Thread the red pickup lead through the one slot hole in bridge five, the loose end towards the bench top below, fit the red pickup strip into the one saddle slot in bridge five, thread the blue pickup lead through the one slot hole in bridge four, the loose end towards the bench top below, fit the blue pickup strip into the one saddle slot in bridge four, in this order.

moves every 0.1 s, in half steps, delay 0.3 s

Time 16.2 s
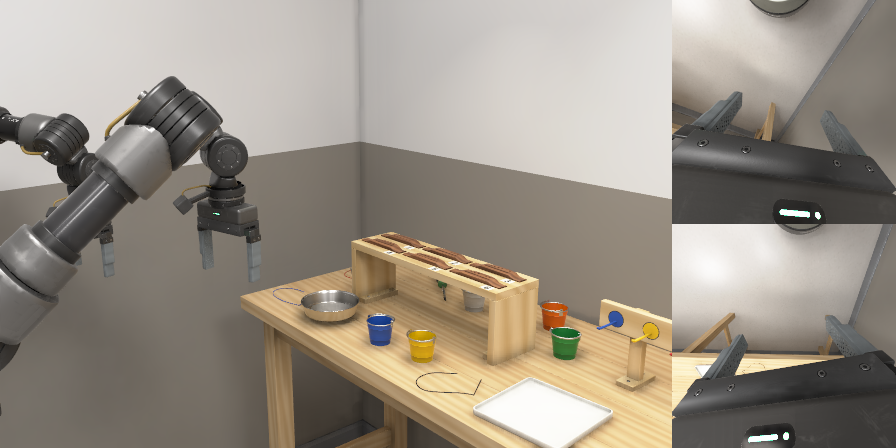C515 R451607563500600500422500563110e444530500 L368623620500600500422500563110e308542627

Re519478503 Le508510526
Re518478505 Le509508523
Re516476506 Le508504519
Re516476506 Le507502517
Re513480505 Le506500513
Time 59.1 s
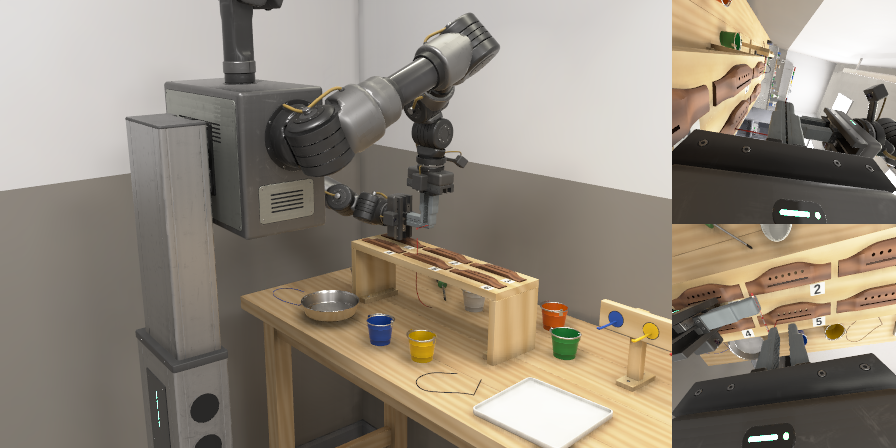C515 R552615674498600502564502423014e563511621 L557618684567500426500400500000e453591753

hold
hold
hold
hold
R500498500 L500500500
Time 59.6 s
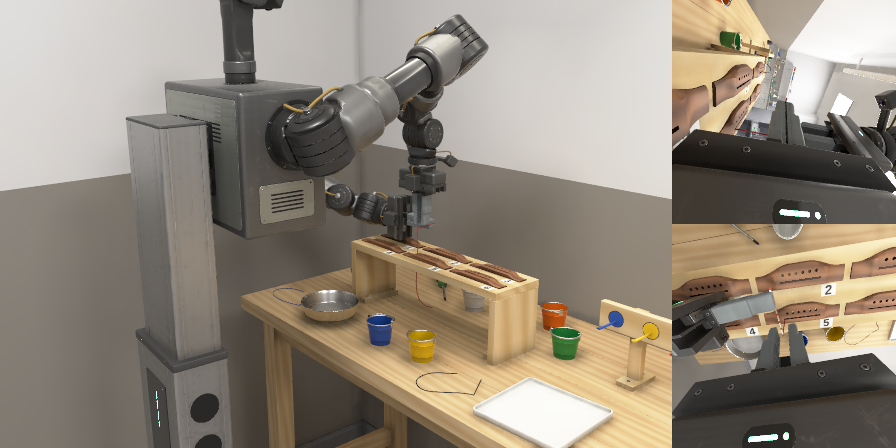C515 R550616676500600500567500426014e560511625 L557618683567500426500400500000e453591753

L500500500
hold
R498500501
hold
R498502501
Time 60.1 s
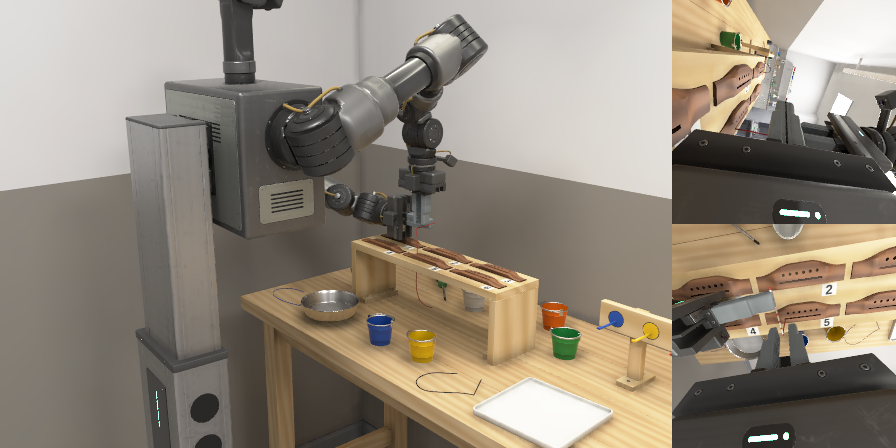C515 R550616676500600500567500426014e560511625 L557618684567500426500400500000e453591753

R498506504500498500500
R497510507
R496512505
R500510503
R500508500
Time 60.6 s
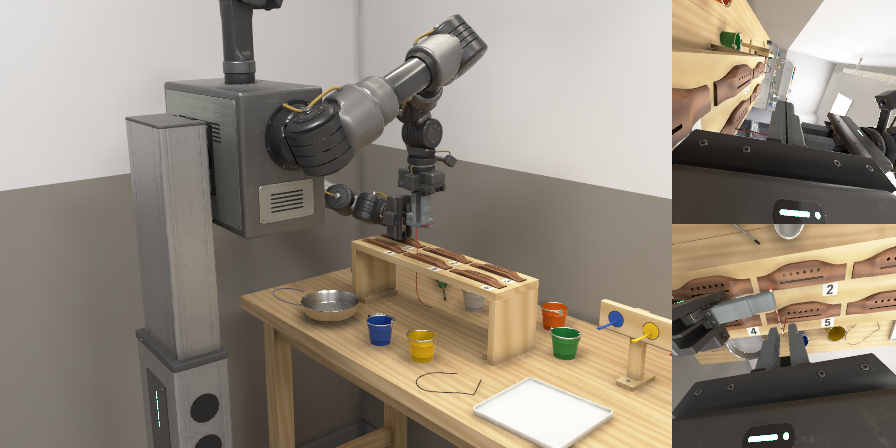C515 R549616677500600500567500426014e560511625 L557619684567500426500400500000e453591753

R502506499
hold
R500502500
hold
hold
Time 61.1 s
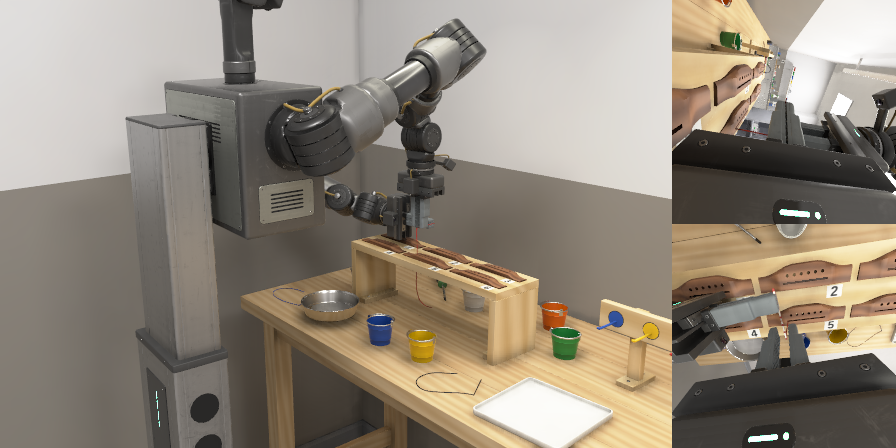C515 R549619678500600500568500426014e559513626 L557619684567500426500400500000e453591753

hold
hold
R500500497
hold
R500500497
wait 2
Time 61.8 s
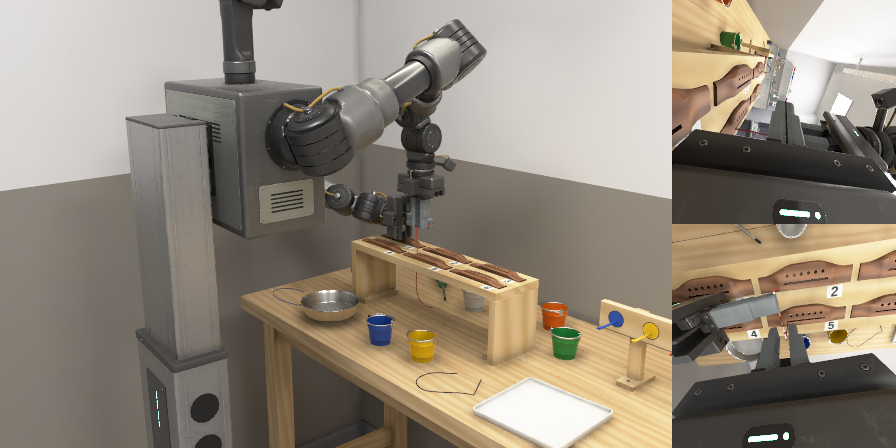C515 R549619678500600500568500426014e560514626 L557619684567500426500400500000e453591753

R500498500500498500495
hold
R500500500500500500495
R500500500500500500497
hold
hold
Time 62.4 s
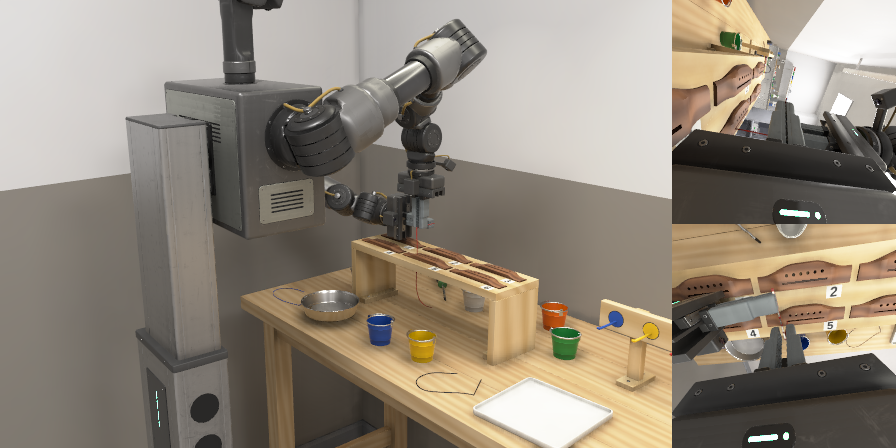C515 R549619677500600500568500427008e560513626 L557619684567500426500400500000e453591753

R499500498499500498497
hold
hold
R500500500500500500504
hold
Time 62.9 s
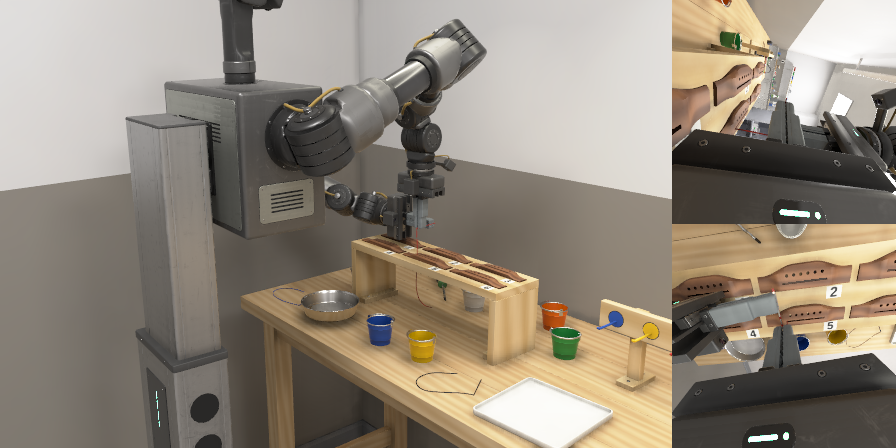C515 R549619677500600500568500427001e559513626 L557619684567500426500400500000e453591753

hold
hold
hold
L500500500500500500512
hold
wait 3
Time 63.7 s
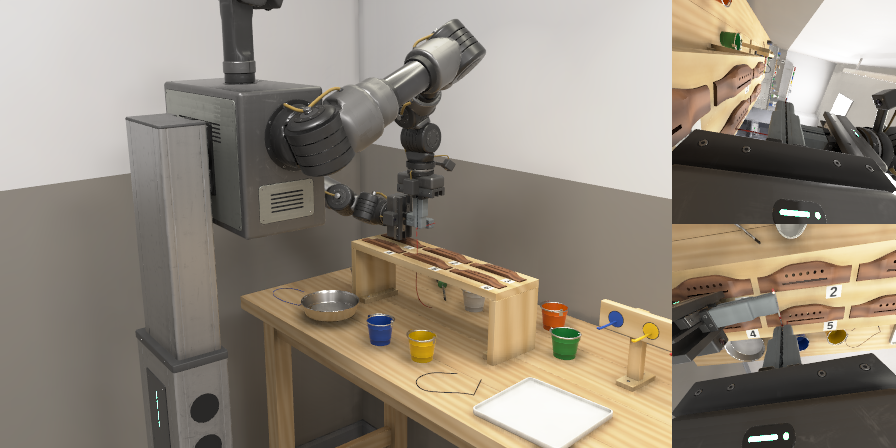C515 R549619677500600500568499427001e559513627 L557619684567500426500400500000e453591753

hold
L497498502
L488498511
R502502499501506502500 L479500522
R500506497501520502500 L470500533
R502510496501538502500 L468498535
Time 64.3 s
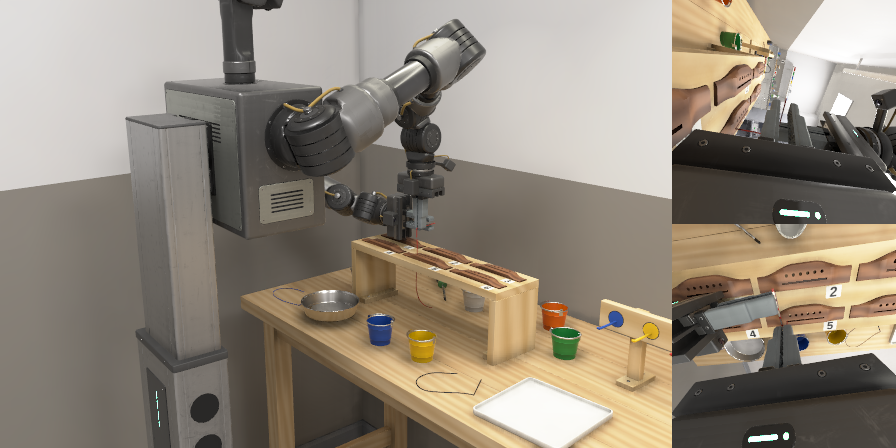C515 R549619677500600500568499427001e559513627 L557618684567500426500400500012e453591753

R503514493498550501500 L476492524
R504518492498560501500e512520496 L485488513
R501520492500566503500 L493484507
R502522489500572503500 L495484506
R500522490500574503500 L495484506
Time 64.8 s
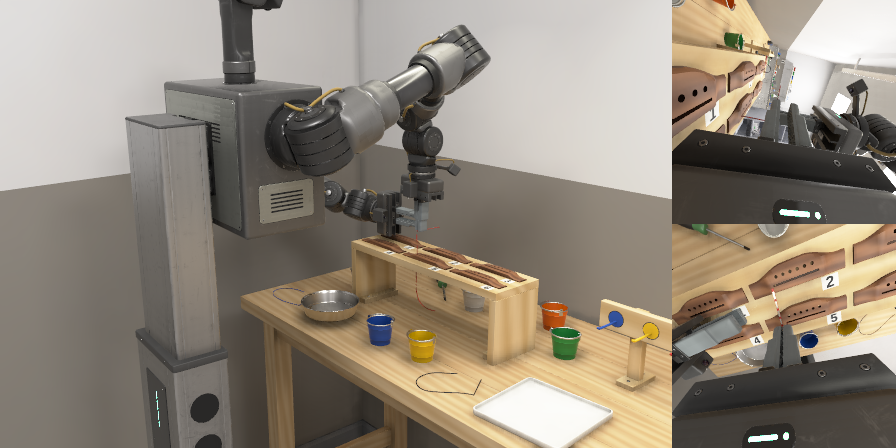C515 R550621677499600500548500412001e562516626 L551618691567500426500400500012e446589757

R500524490500578503500 L495484506
R500524490500578503500 L495484506
R499524488501578502500e521532485 L493484507
R498524487501576502500e516528489 L493484507
R496520491501572502500 L493484507
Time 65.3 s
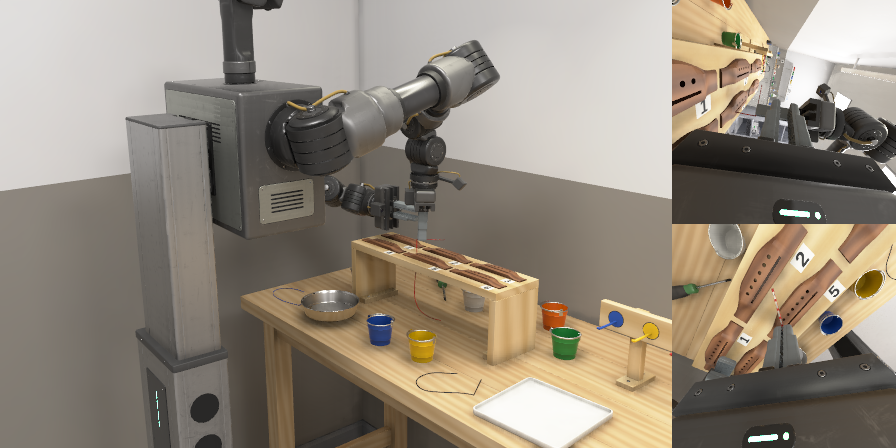C515 R550626674497600501489500401001e566523623 L549614692567500426500400500012e444587758

R496520491502568503500 L493486505
R497518492501560502500 L495486506
R498516494501552502500 L495484506
R498512497501540502500 L495486506
R498508497501524502500 L495492503
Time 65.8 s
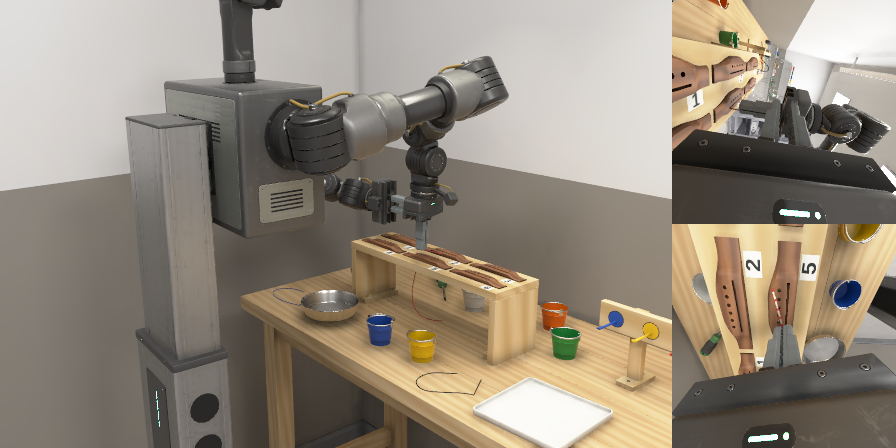C515 R549632672496600504435501424001e571531620 L548611694567500426500400500012e442585760

R499502498
hold
hold
hold
hold
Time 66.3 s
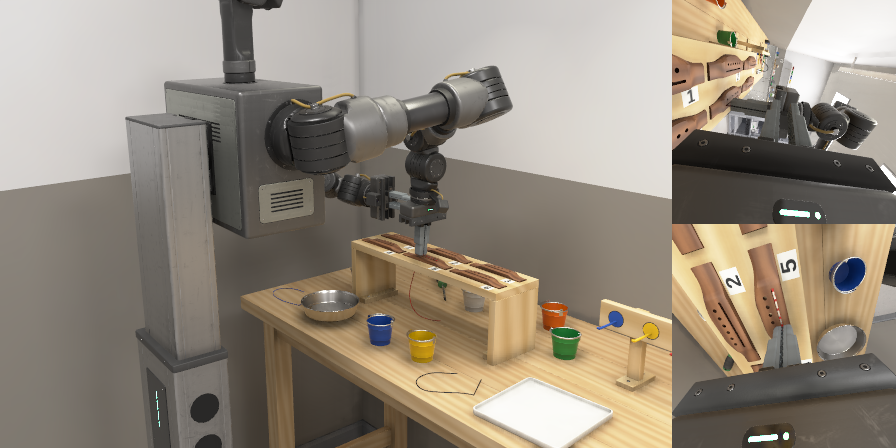C515 R549634671497600505419500441001e573535618 L547609695567500426500400500012e441583761

L500500497
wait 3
R498500501
R497500502
hold
R498500501500498500500
R500502500
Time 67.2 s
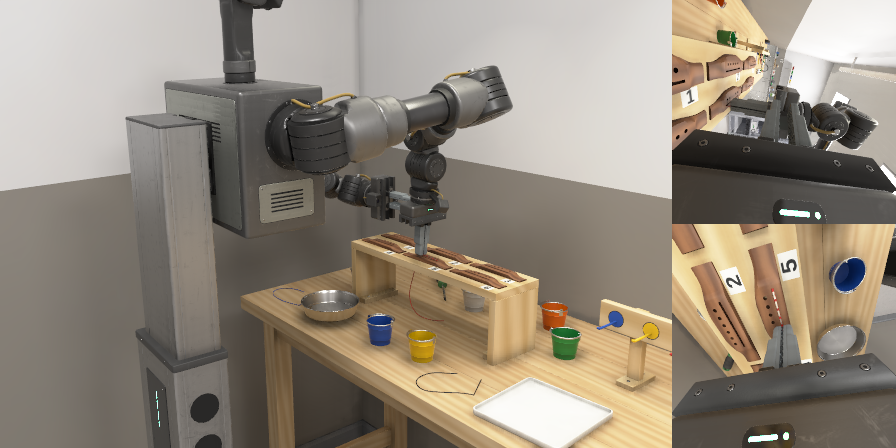C515 R549634671497600505420500441001e573535618 L547609695567500426500400500012e441584761

hold
hold
hold
hold
R499500498
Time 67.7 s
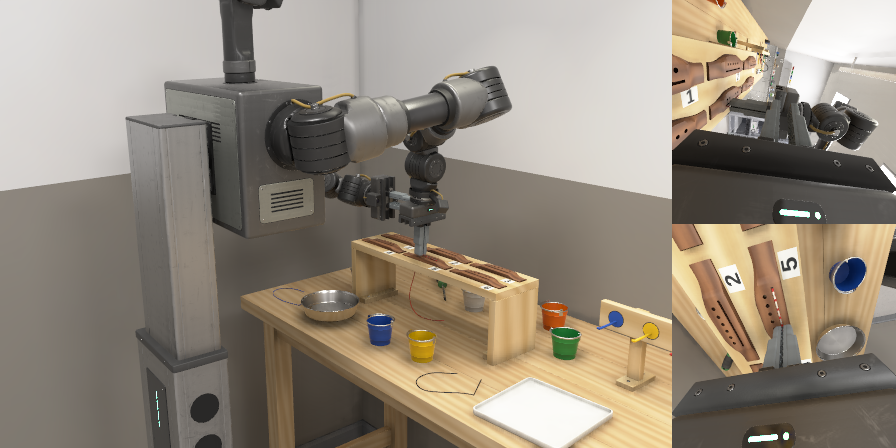C515 R549634672497600505420500440001e572535619 L547609695567500426500400500012e441584761

R499502498
R502504499
R503506500
hold
R500504500
hold
R499504498
hold
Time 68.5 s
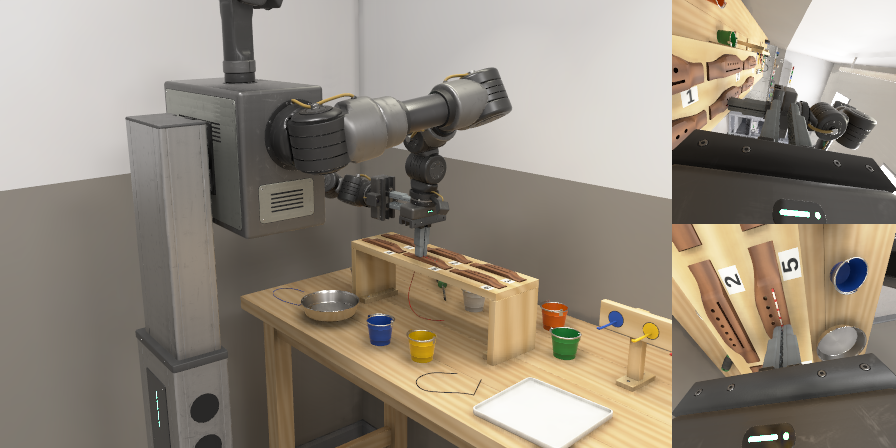C515 R549635672497600505420500440001e572536619 L547609695567500426500400500012e441584761

R500500500
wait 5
R500500500500502500511
hold
hold
R499500498
